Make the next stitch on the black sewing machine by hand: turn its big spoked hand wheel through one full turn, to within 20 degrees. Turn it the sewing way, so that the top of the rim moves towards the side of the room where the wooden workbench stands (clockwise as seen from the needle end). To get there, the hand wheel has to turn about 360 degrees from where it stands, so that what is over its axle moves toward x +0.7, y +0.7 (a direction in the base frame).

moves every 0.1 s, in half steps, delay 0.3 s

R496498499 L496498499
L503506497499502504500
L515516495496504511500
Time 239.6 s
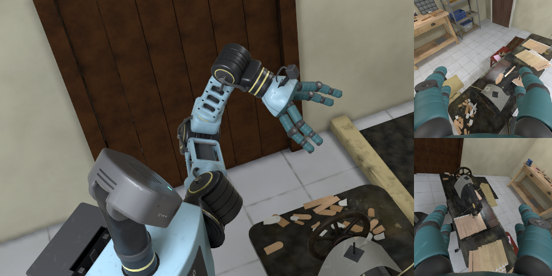C542 R527744352532549581592463486112t519434631i519566631m481566631r481434631e447760308 L524724497579553469457511411112t519566631i519434631m481434631r481566631e453762535

R497500501 L529534491492508521500
L544552490488510532500
L552568491486512539500
L553580494482510543500
L551592499482506544500
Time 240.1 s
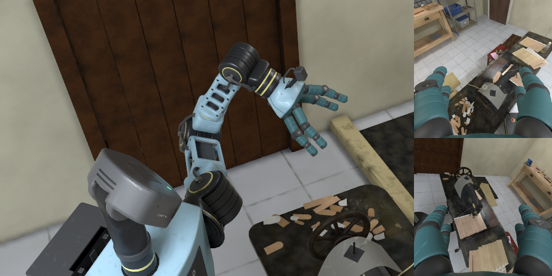C542 R527744352532549581592463486112t519434631i519566631m481566631r481434631e447760308 L528728495572559464453504412112t519566631i519434631m481434631r481566631e454760536

R496498499 L547600506481500546500
L539608516481494546500e504492501
L529616525484488545500e494494500
L517622536484484543500e488500498
L506626547489478543500e475500497
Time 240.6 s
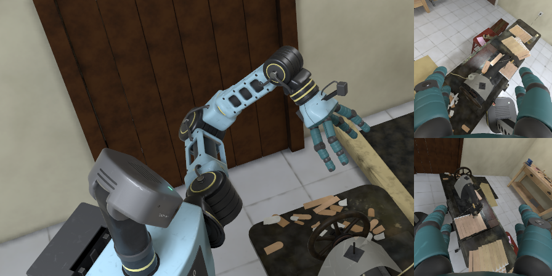C542 R527744352532549581592463486112t519434631i519566631m481566631r481434631e447760308 L539749496547574452454474415112t519566631i519434631m481434631r481566631e456757537

L492626557492474540500e468500495
L479624565495472537500e462500493
L468618571500470534500
L457612578503470533500
L448606583505470532500
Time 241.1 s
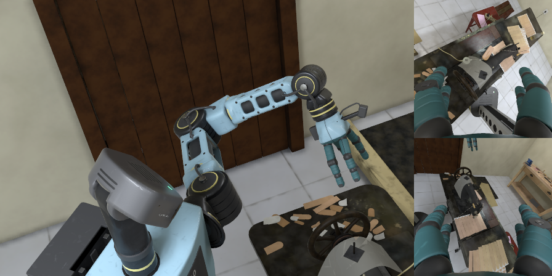C542 R527744352532549581592463486112t519434631i519566631m481566631r481434631e447760308 L540773505534581451474458413112t519566631i519434631m481434631r481566631e451757536

L441600585508468531500e455494488
L436596588509468529500e462496488
L434592587511470529500e465494490
L439586580508472531500
L448580568506476530500
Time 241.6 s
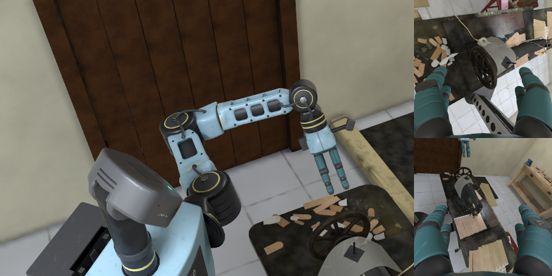C542 R527744352532549581592463486112t519434631i519566631m481566631r481434631e447760308 L529797523524589460506458410112t519566631i519434631m481434631r481566631e442756534

L462568552503480527500
L476554536500484523500
L486534521500490517500
L492518510
hold
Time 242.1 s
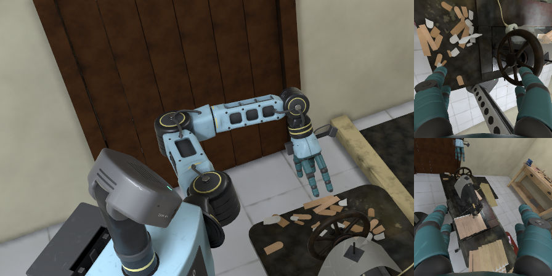C542 R527744352532549581592463486112t519434631i519566631m481566631r481434631e447760308 L521811535513593465526462411112t519566631i519434631m481434631r481566631e440754534

hold
hold
hold
hold
hold
L496496499
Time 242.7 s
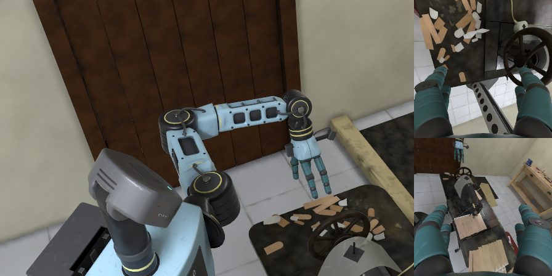C542 R527744352532549581592463486112t519434631i519566631m481566631r481434631e447760308 L520813536510593465529464412112t519566631i519434631m481434631r481566631e442754534

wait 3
Lt500499500i500501500m500502500r500502499
Lt500493501i500502500r500512494
Lt500481504i500514504m500514504r500514493
Lt500480503i500515504m500515504r500514492
Lt500482501i500514503m500514503r500513491
Lt500486499i500510501m500510501r500512491
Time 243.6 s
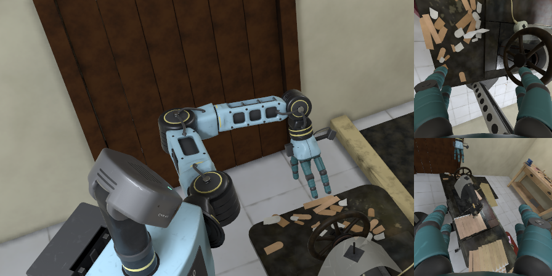C542 R527744352532549581592463486112t519434631i519566631m481566631r481434631e447760308 L520813536510593465529464411105t519558633i519437632m481437632r481574627e441754534

Lt500488498i500507501m500507501
Lt500489497i500507500m500507500
Li500506500m500506500r500503498
hold
Li500505499m500505499r500502499
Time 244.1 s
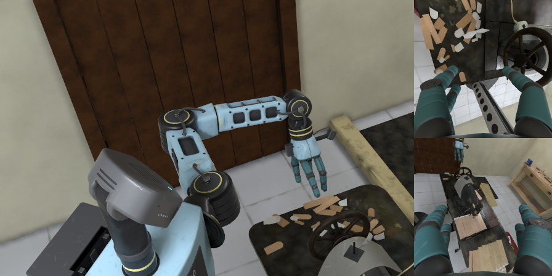C542 R527744352532549581592463486112t519434631i519566631m481566631r481434631e447760308 L520813536510593465529464411067t519535633i519453635m481453635r481589617e441754534

Li500505499m500505499
Li500505499m500505499
Li500505499m500505499
Li500505499m500505499
L503504497i500505499m500505499
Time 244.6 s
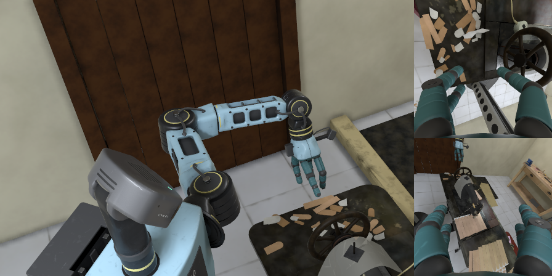C542 R527744352532549581592463486112t519434631i519566631m481566631r481434631e447760308 L520813536510593465529464411052t519530631i519462634m481462634r481592615e441754534

L515512495499498497500i500504498m500504498
L530524488i500504498m500504498e526518505
L543536482499498496500i500504498m500503498
L551544472501498496500m500502499
L550546461
L542542454
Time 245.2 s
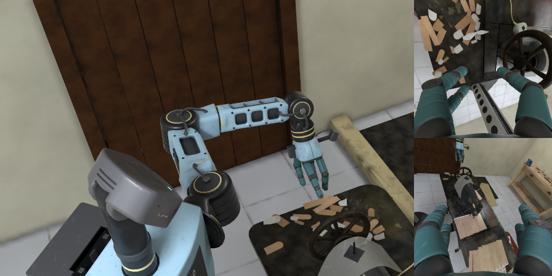C542 R527744352532549581592463486112t519434631i519566631m481566631r481434631e447760308 L523816535511593464529463412045t519530631i519468632m481468632r481592615e445756535

L532538452501500496500
L523530455
L516524461
L512518468e513510500
L507514475
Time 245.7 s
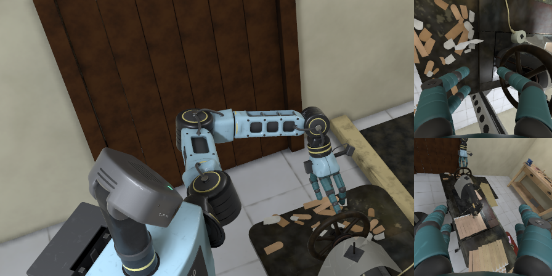C542 R528744352532549581592463486112t519434631i519566631m481566631r481434631e447760308 L533825527512593465529463412043t519530631i519470631m481470631r481592615e452757536

L506510483
L510508491
L515510499501500498500
L523514506
L528524510503500497500
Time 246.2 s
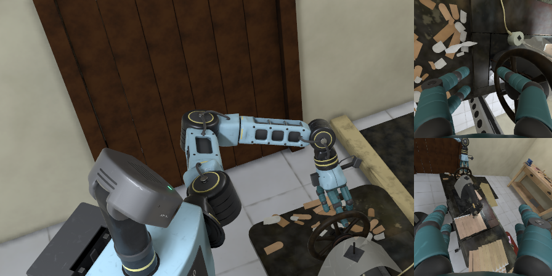C542 R527744352532549581592463486112t519434631i519566631m481566631r481434631e447760308 L536829522513593465529463412043t519530631i519470631m481470631r481592615e454759536

L530534511
L526548511505500498500
L518558509r500499501e537514498
L505564504506500500500e522512497
L488564498506498502500r500499500e514516497
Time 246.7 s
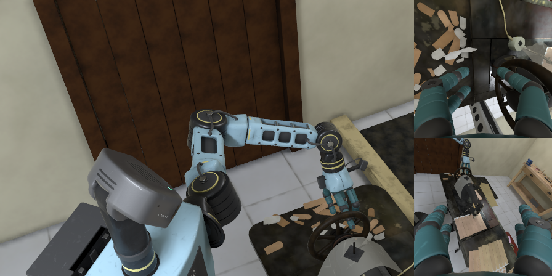C542 R527744352532549581592463486112t519434631i519566631m481566631r481434631e447760308 L541833523514593466528463411043t519530631i519470631m481470631r481594613e461759537

L470560494r500499500
L455552488503500503500r500498501
L442540483503500503500r500497503
L431530479502502505500r500495504
L425512477502502505500r500494505
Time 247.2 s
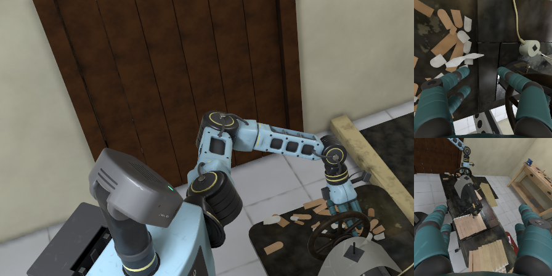C542 R528744352532549581592463486112t519434631i519566631m481566631r481434631e447760308 L540846523513594468530466411043t519530631i519470631m481470631r481594613e463762536

L425494477501502504500r500493506
L432476477499500504500
L441460481497500503500r500498502e453462500
L453448483r500504497e463450502
L466440488495502502500r500508493e476448502
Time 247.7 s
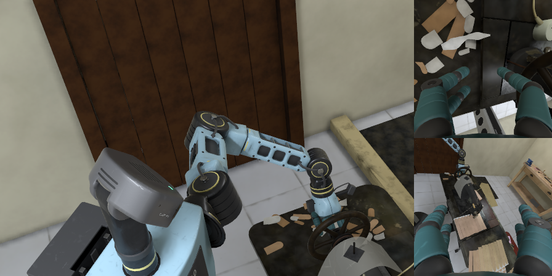C542 R527744352532549581592463487112t519434631i519566631m481566631r481434631e447760308 L526849519510595469531468410043t519530631i519470631m481470631r481587619e453759536

L484434492r500511491e480450501
L499430496494502500500r500510491
L517434500494500498500r500509492
L530442505495500496500r500507493
L541454511r500503497
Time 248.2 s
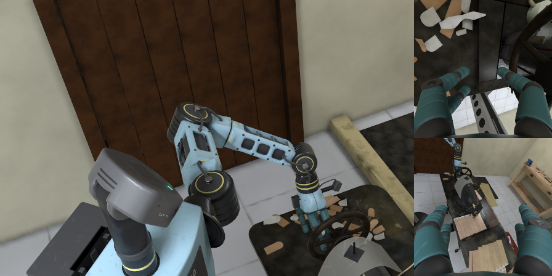C542 R527744352532549581592463487112t519434631i519566631m481566631r481434631e447760308 L520838517509594467531466411043t519530631i519470631m481470631r481590617e447750536

L546466514498500495500
L546476514r500501499
L545486516499500496500
L542494513501500496500
L538500512e533514503
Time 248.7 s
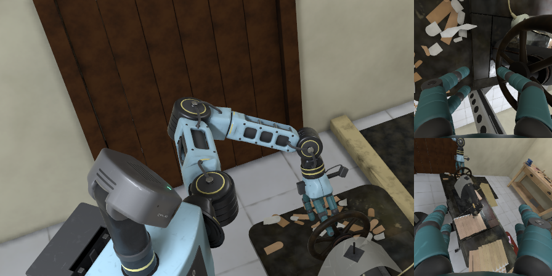C542 R527744352532549581592463486112t519434631i519566631m481566631r481434631e447760308 L527829519511593465530463412043t519530631i519470631m481470631r481594613e451749537

L533504510501498496500
L526506510
L521508508r500500499
L515508505501500498500
L511506504r500499501
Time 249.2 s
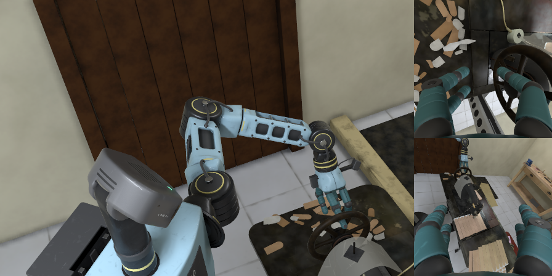C542 R527744352532549581592463486112t519434631i519566631m481566631r481434631e447760308 L535828521512593465529463412043t519530631i519470631m481470631r481595612e457751538

L505504504503500499500r500497503
L500500506r500499501
L492492510
L484482520r500497503
L478472532r500495504
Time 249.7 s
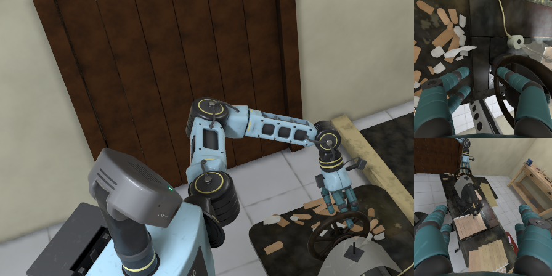C542 R527744352532549581592463486112t519434631i519566631m481566631r481434631e447760308 L538830523513593466529463412043t519530631i519470631m481470631r481594613e459751538

L468458548r500497503
L457442565499500502500r500499500
L449430569r500502499e453486494
L445424559499500504500e456490493
L453436541e464492493
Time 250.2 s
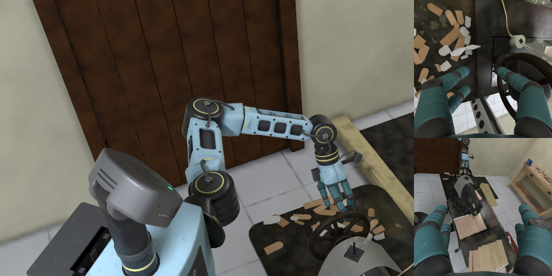C542 R527744352532549581592463487112t519434631i519566631m481566631r481434631e447760308 L534824530514593466529464411043t519530631i519470631m481470631r481590617e454750537

L469460521e476490496
Lr500500499
Lr500501499
hold
Lr500501499
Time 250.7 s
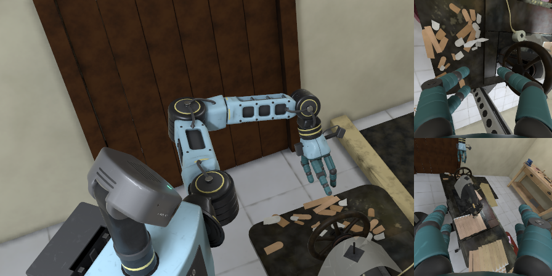C542 R527744352532549581592463486112t519434631i519566631m481566631r481434631e447761308 L526814538512593466529463412043t519530631i519470631m481470631r481592615e447748536

L496494501t500512500i500487500m500488500r500481512
L490474505t500524500i500476500m500476500r500464516
L484450514t500532500i500465500m500466500r500476514
L477420523t500522501i500473500
L470398530t500513500e479480494
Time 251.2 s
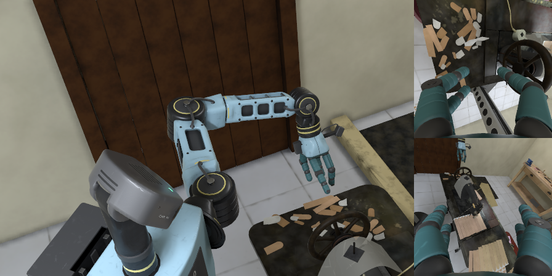C542 R527744352532549581592463486112t519434631i519566631m481566631r481434631e447761308 L526812539512593466530464412064t519541631i519461631m481461632r481579625e447747536

L468392531t500505499
L469400527t500503499
L476432519
hold
hold
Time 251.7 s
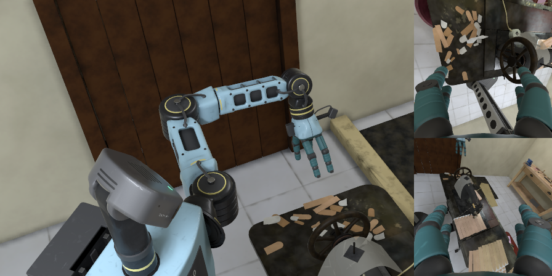C542 R527744352532549581592463486112t519434631i519566631m481566631r481434631e447760308 L521794544512593466530464412112t519565631i519434631m481434631r481566631e443743535

hold
hold
hold
hold
hold
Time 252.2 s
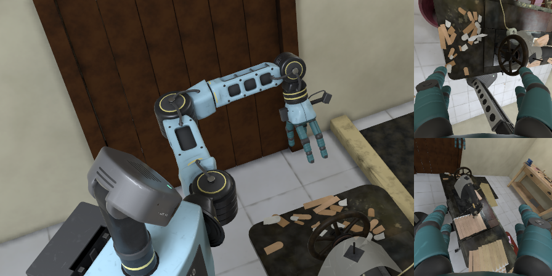C542 R528744352532549581592463487112t519434631i519566631m481566631r481434631e447760308 L520790545512593466529464412112t519566631i519434631m481434631r481566631e442742535

hold
L498498499
hold
hold
hold
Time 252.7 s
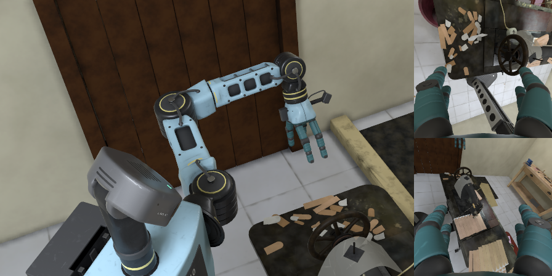C542 R527744352532549581592463486112t519434631i519566631m481566631r481434631e447760308 L519790545512593466530464412112t519566631i519434631m481434631r481566631e442742535

hold
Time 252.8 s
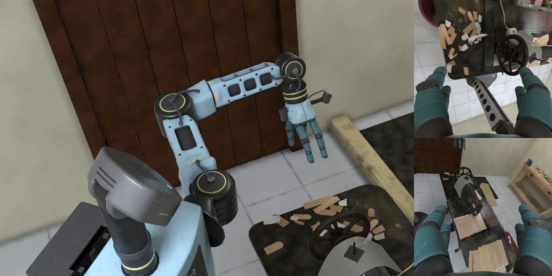C542 R527744352532549581592463486112t519434631i519566631m481566631r481434631e447760308 L520790545512593466530464412112t519566631i519434631m481434631r481566631e442742535

hold
hold
hold
hold
hold
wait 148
done
